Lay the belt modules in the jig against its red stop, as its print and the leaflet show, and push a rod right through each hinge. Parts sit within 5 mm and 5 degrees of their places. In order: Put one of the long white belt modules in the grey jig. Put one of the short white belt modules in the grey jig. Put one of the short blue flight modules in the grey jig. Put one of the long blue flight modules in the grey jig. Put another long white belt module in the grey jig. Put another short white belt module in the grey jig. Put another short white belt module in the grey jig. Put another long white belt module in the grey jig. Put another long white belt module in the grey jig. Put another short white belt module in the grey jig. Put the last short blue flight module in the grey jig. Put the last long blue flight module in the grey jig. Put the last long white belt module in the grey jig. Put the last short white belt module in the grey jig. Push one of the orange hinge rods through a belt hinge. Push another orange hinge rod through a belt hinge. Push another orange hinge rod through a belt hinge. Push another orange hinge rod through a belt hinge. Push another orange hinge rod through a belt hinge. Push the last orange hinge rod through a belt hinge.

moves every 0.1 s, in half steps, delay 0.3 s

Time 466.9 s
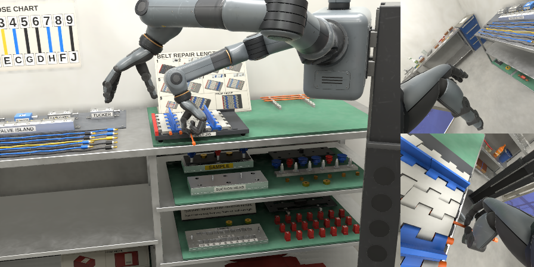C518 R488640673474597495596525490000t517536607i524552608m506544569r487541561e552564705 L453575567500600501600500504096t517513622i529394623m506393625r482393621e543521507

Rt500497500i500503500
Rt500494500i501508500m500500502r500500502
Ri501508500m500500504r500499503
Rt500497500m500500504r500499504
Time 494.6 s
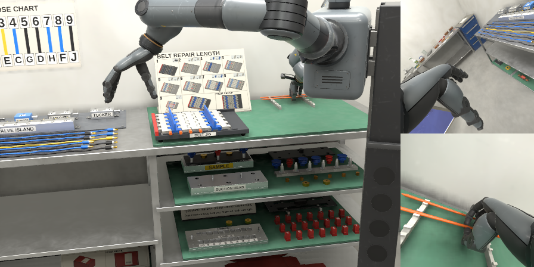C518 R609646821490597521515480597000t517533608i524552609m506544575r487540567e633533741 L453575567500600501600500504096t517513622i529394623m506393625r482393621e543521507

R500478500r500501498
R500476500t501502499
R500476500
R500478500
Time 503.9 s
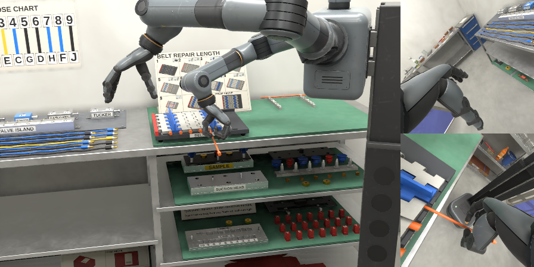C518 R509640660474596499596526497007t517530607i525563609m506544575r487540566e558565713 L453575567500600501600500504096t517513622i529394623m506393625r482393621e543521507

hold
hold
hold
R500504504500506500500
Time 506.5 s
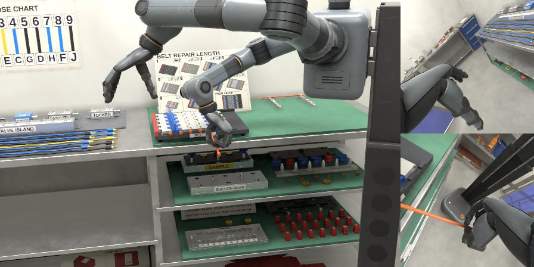C518 R511644647474596501595526484000t517537608i524553610m506544575r487540566e555569707 L453575567500600501600500504096t517513622i529394623m506393625r482393621e543521507

R504484500498496500500t500502500m500500497r500500497
R504480500498496500500m500500497r500501498
R504482500i500497498r500501498
R504490502
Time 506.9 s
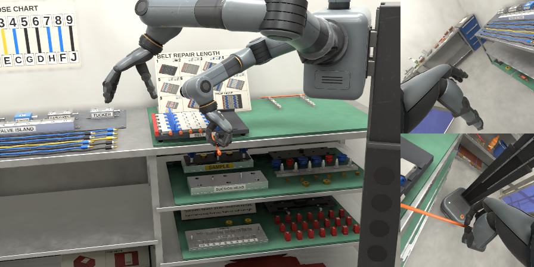C518 R511643647474596500595526485000t517537607i524553609m506544572r487540564e555569708 L453575567500600501600500504096t517513622i529394623m506393625r482393621e543521507

hold
R500500500
hold
R500500500t501503499i500497498
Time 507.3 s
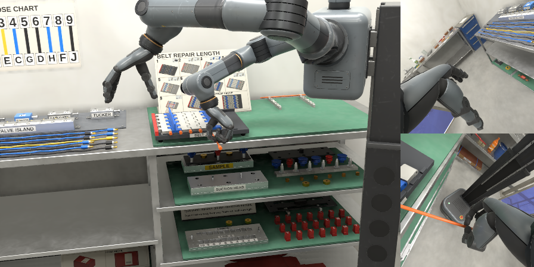C518 R512640648474596499596526486000t517537608i524552609m506544569r487541561e556567709 L453575567500600501600500504096t517513622i529394623m506393625r482393621e543521507

R499500508t501506497i500495496m500500498r500500499
R498500518t501507497i499493496m500500497r500500497
R498500524m500500497
R495500526m500500497r500501497
R495500528
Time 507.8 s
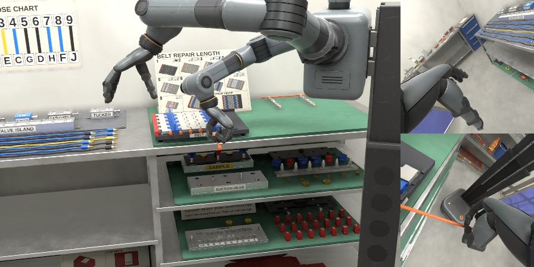C518 R512640648474597499596526486000t517537608i524552609m506544569r487541561e556567709 L453575567500600501600500504096t517513622i529394623m506393625r482393621e543521507

R495500530m500501498r500501498
R494500536
R493500546
R492500554
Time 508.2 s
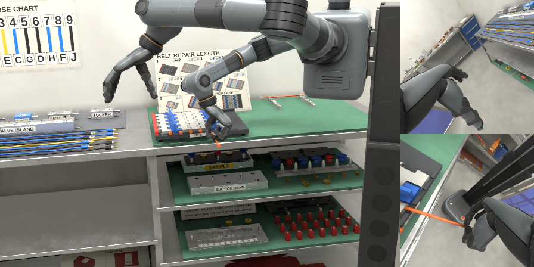C518 R511640654474597499596526486000t517537608i524552610m506544565r487542558e558567712 L453575567500600501600500504096t517513622i529394623m506393625r482393621e543521507

R492500559
R492500557
R492500554
R494500544
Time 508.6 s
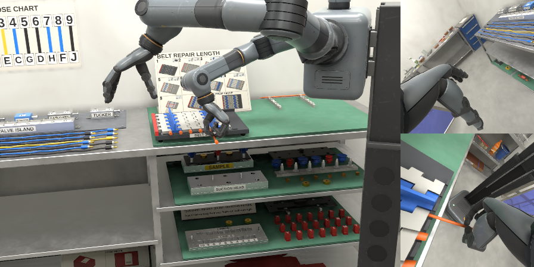C518 R509640665474597499596526486000t517537608i524552610m506545564r486543556e560565716 L453575567500600501600500504096t517513622i529394623m506393625r482393621e543521507

R494500536
R496498520
R499498506
hold
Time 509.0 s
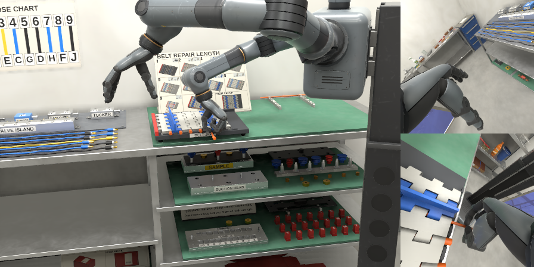C518 R507640675474597499596526486000t517537608i524552610m506545564r486543556e563564720 L453575567500600501600500504096t517513622i529394623m506393625r482393621e543521507

hold
Rt501505498i499494496m500500499
Rt501502499i500498499m500500499
Rt500499500i500501500m500500501
Rt500498500i500502500m500500501
Rt500498500i500502500
Rt500497500i500504500m500500501r500500501
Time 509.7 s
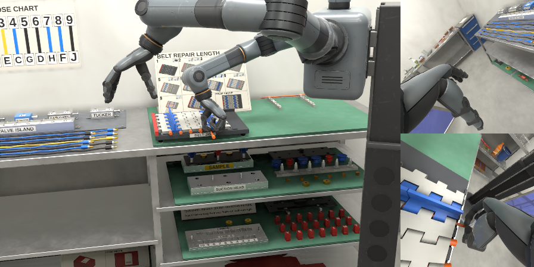C518 R507640677474597499596526486000t517537608i524552610m506545563r486543556e564563721 L453575567500600501600500504096t517513622i529394623m506393625r482393621e543521507

Rt500492500i501510499m500499505r500499505
Rt501494500m500500506r500497506
Rt501497500i501506500m500500506r500498507
Rm500500505r500499505
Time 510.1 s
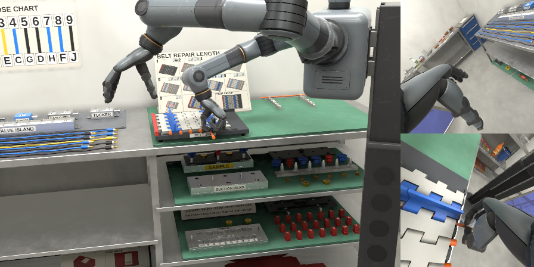C518 R507640677474597499596526486000t517535608i525555610m506545565r486543557e564563721 L453575567500600501600500504096t517513622i529394623m506393625r482393621e543521507

R500500498m500499504r500500504
R502502484
R505502466m500500502
R507500448
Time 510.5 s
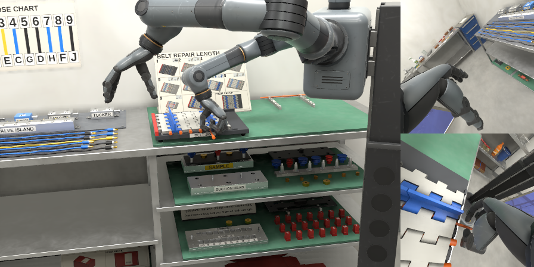C518 R507640677474597499596526486007t518530608i525563609m506544572r487540564e564563721 L453575567500600501600500504096t517513622i529394623m506393625r482393621e543521507

R509500437
R510502425
R512504419
R512502425
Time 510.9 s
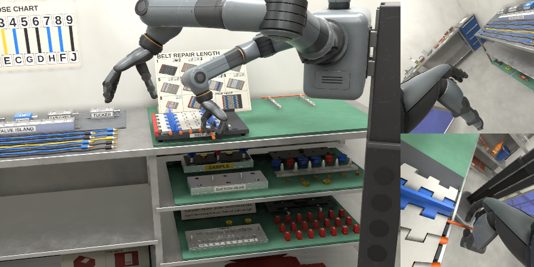C518 R508640670474597499596526486007t518530608i525563609m506544575r487540566e562564719 L453575567500600501600500504096t517513622i529394623m506393625r482393621e543521507

R509502437
R504500464
R501500490
R502500500
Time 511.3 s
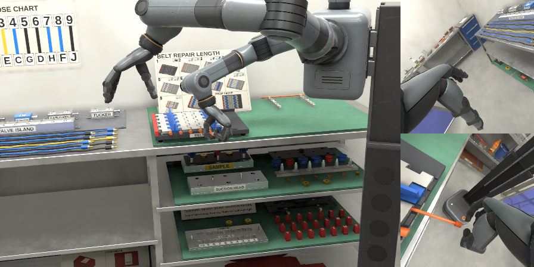C518 R510641654474597500596526486007t518530608i525563609m506544575r487540566e557567712 L453575567500600501600500504096t517513622i529394623m506393625r482393621e543521507

hold
R502500502
R505504515
R511510527
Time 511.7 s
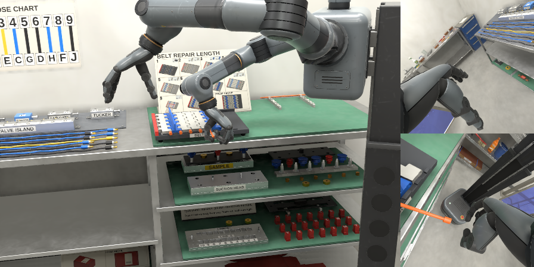C518 R511641649474597500596526486007t518530608i525563609m506544575r487540566e556567709 L453575567500600501600500504096t517513622i529394623m506393625r482393621e543521507

R512510535
R508508539
R502504542
R495502546
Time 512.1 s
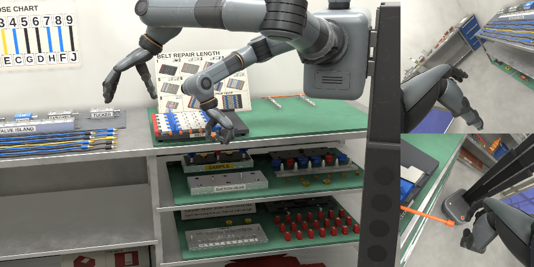C518 R512642652474597499596526486007t518530608i525563609m506544575r487540566e558568712 L453575566500600501600500504096t517513622i529394623m506393625r482393621e543521507

R490500555
R489498565
R491498565
R494498560
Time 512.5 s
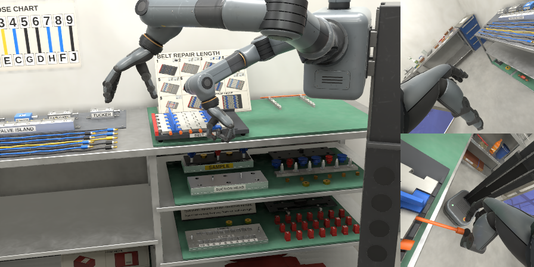C518 R513643661474597499596526486007t518530608i525563609m506544575r487540566e561567717 L453575567500600501600500504096t517513622i529394623m506393625r482393621e543521507

R495498546
R495498532
R496500516
hold
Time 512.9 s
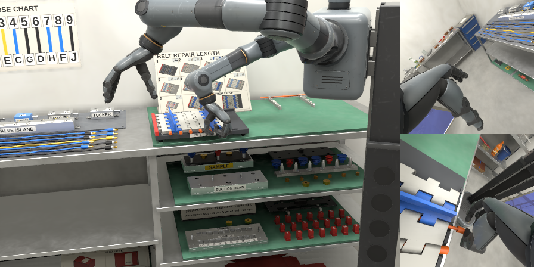C518 R511643673474597499596526486007t518530608i525563609m506544575r487540566e565565722 L453575567500600501600500504096t517513622i529394623m506393625r482393621e543521507

hold
R505484490
R510466481t500499500
R524446486
